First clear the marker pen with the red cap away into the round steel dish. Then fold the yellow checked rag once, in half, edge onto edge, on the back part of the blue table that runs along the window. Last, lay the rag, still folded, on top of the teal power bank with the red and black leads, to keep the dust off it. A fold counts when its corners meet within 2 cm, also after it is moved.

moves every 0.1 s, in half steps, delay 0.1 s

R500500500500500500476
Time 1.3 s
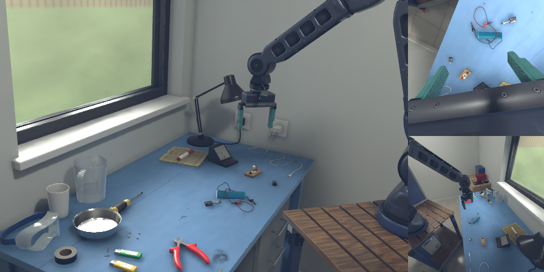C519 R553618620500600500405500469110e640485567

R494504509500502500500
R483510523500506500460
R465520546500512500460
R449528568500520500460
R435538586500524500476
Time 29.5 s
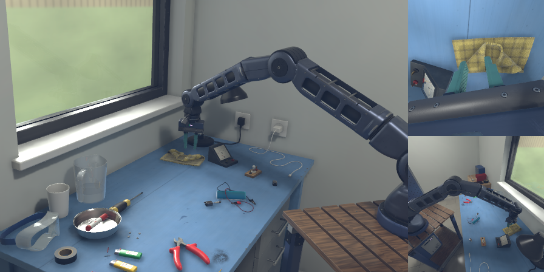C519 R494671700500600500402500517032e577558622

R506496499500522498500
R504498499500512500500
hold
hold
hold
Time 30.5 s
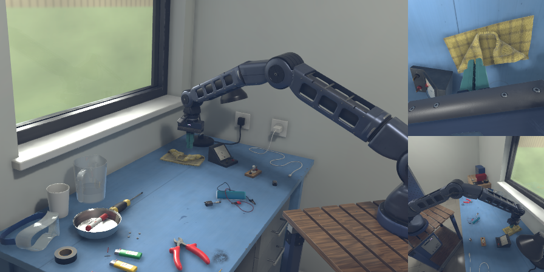C519 R492675709500600500405500530000e574570627

R481550545
R487550524
R486546508
R471532493503500505500
R454514483507500507500
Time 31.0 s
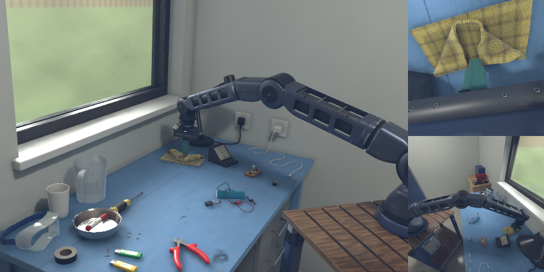C519 R487686715499600500405499530000e572586632

R439504478508500510500
R437502478506500509500
R437500478506500509500
R437498476506500509500
R435498476508500510500
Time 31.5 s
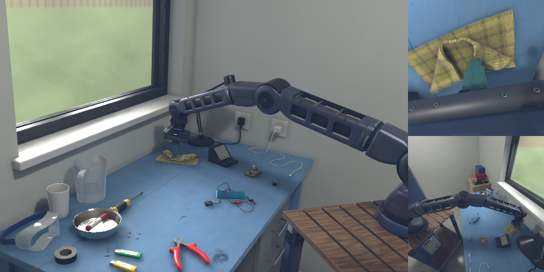C519 R473686710492600506405491530000e568590627

R439498480508500510500
R446490482506500509500
R465480491
R506482509498500500500
R547490529494500491500
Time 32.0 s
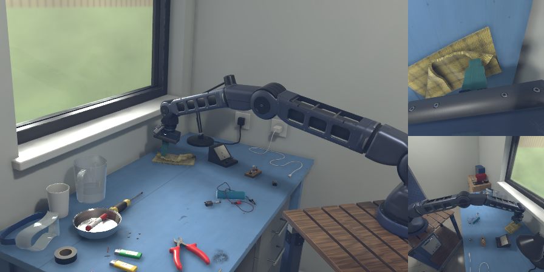C519 R464684707487599510406485529000e565592625

R577498543490500486500
R585500544490500486500
R587504536490500486500
R583508526490500488500
R571512503492500490500
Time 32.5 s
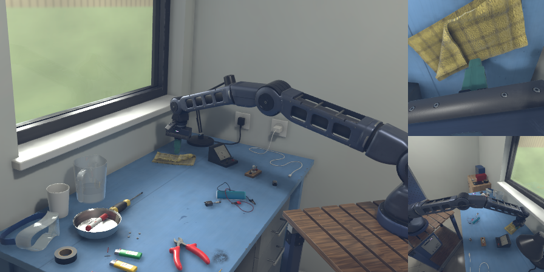C519 R482684715497600502405497530000e571590632

R561514481
R548508458
R542504449
R539500444
R537500444
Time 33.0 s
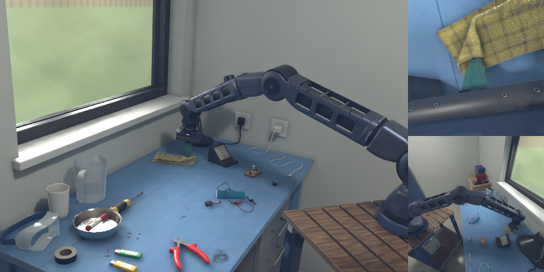C519 R494686708500600500405500530000e574573628

R537498444
R537498446
R537498446
R534496447500500500524
R523482464
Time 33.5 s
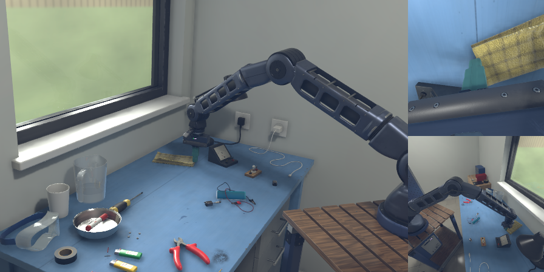C519 R502686695500600500405500530000e576558621

R506460487500500500532
R483440517
R467430537
R464438540
R472452531
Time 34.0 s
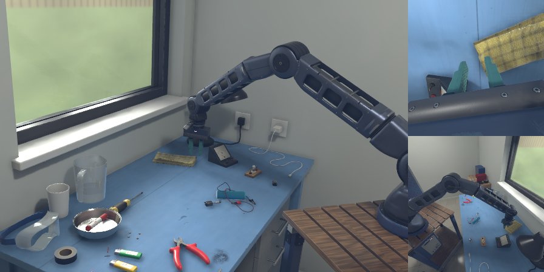C519 R499674698500600500405499530032e577555621

R485472517
hold
hold
hold
R498514498500496502500
R499530496501490506500
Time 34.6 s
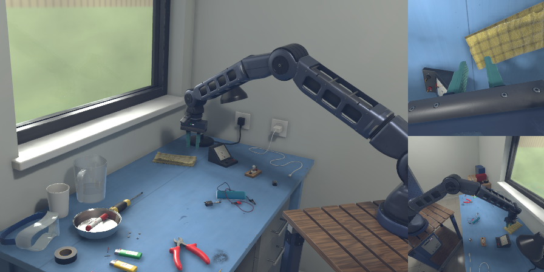C519 R497671700500600500405500530032e577556621

R501552492502482511500
R502564490504478513500
R500566490504480513500
R501558494502486511500
R501546496501492506500
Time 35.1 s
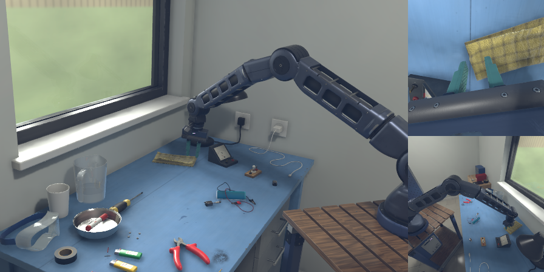C519 R497683699491600501402491517032e579558625

R500538498
R498522498
hold
hold
R500504500500500500484
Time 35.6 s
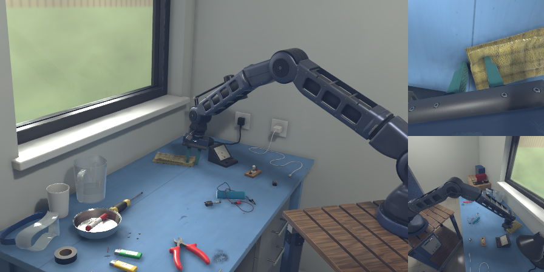C519 R497689698489599502402489515032e579560626

hold
hold
hold
hold
hold
R502504498500500498492
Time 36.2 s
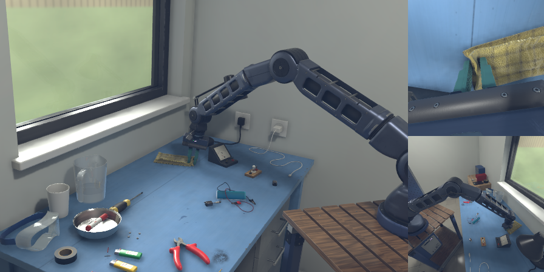C519 R497689698489599502402489514017e579560626

R502504498500500498492
R502504498500500498495
R502504500498500498495
hold
hold
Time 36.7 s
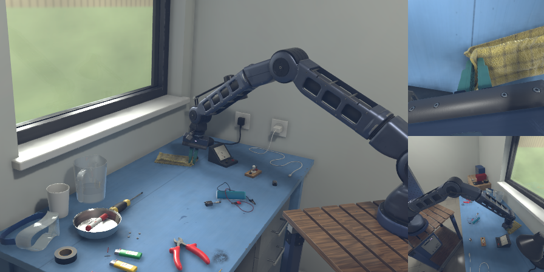C519 R497688698489599502402489514008e579560626

hold
R496488499501502496500
R492468501499502494500
R482440501498500489500
R479422504499500486500
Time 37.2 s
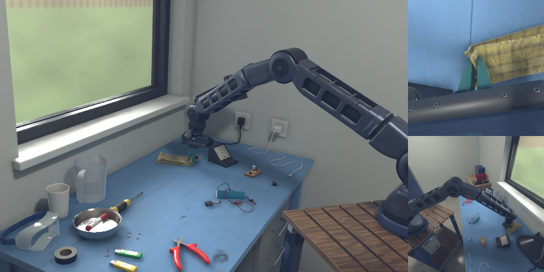C519 R495684698493600501401493515007e577559625

R479424504498500487500
R483440503498500489500
R491466502
hold
hold
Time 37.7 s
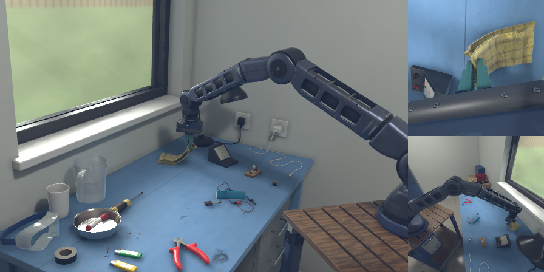C519 R492672699500600500401500515006e576560622

R500500500
hold
R498496500
R496484501
R490464500
R483440503
R479418502
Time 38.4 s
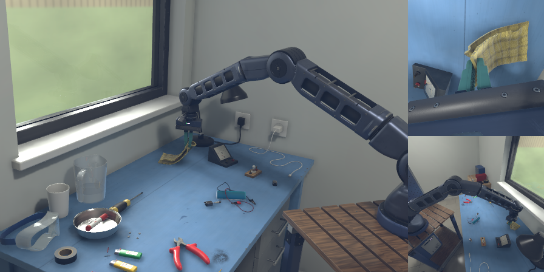C519 R491668699500600500401500515006e576559622

R480408500
R483402495
R488396486
R497390473500498500500
R505398450
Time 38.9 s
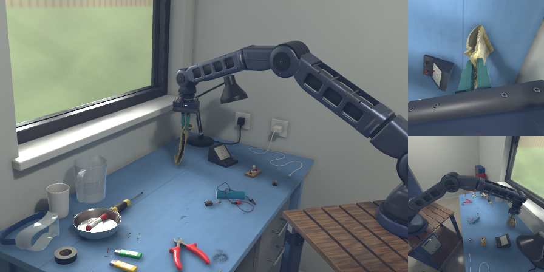C519 R487644697500600500401500514006e578550618

R512414427500496498500
R514440403500494498500
R517468389500494500500
R518492379500494500500
R517504377500494500500
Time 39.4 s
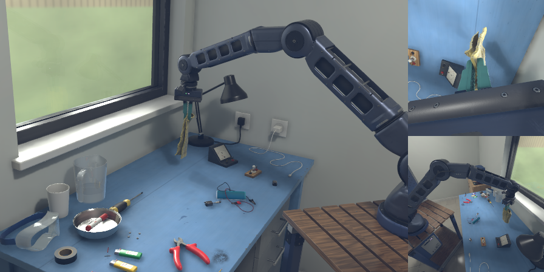C519 R490632676500600500401500511006e584531604

R517512377498494498500
R516512379498494500500
R516514379500494500500
R515512377500494500500
R515514377500494498500
